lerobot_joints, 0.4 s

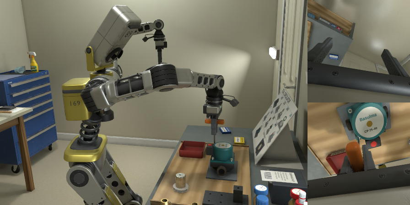R joints 110 25 -117 78 -68 77 66, 522 -143 171, 0 0 -100, -35 -94 0, 17. L joints 12 132 -1 93 133 -99 2, 311 448 404, 0 0 -100, 0 100 0, 110. Torso joints 400. Base. Camera 288 -1325 615, -1 97 -25, 100 0 -4
{"right_j1.pos": 110.0, "right_j2.pos": 25.2, "right_j3.pos": -117.4, "right_j4.pos": 78.4, "right_j5.pos": -68.0, "right_j6.pos": 76.5, "right_j7.pos": 66.3, "right_grip.pos": 16, "left_j1.pos": 11.8, "left_j2.pos": 132.1, "left_j3.pos": -0.6, "left_j4.pos": 93.2, "left_j5.pos": 132.5, "left_j6.pos": -99.2, "left_j7.pos": 2.1, "left_grip.pos": 100, "t1.pos": 400.3, "forward.pos": 0.0, "left.pos": 0.0, "turn_left.pos": 0.0}

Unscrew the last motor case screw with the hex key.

{"right_j1.pos": 107.1, "right_j2.pos": 26.7, "right_j3.pos": -112.8, "right_j4.pos": 78.6, "right_j5.pos": -71.8, "right_j6.pos": 79.0, "right_j7.pos": 17.2, "right_grip.pos": 0, "left_j1.pos": 11.8, "left_j2.pos": 132.1, "left_j3.pos": -0.7, "left_j4.pos": 93.3, "left_j5.pos": 132.5, "left_j6.pos": -99.1, "left_j7.pos": 2.1, "left_grip.pos": 100, "t1.pos": 401.1, "forward.pos": -0.1, "left.pos": -0.1, "turn_left.pos": 0.0}
